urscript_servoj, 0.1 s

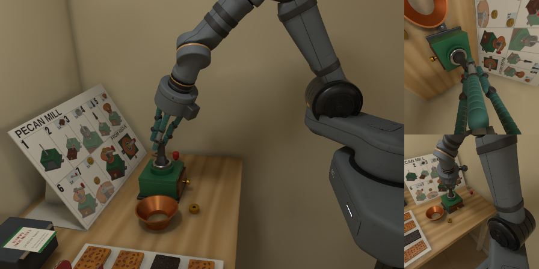R joints 48 -50 22 116 -41 25 -93, 607 -157 163, 40 -19 -90, 82 52 25, 24. Torso joints 808. Camera 361 590 544, 14 -90 -42, -99 -16 0
servoj([0.8291, -0.8785, 0.3889, 2.0233, -0.7148, 0.4441, -1.6307])
rq_move(206)
set_torso([0.808])

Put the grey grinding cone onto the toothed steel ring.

servoj([0.8409, -0.8951, 0.4322, 2.0424, -0.8062, 0.3933, -1.5021])
rq_move(255)
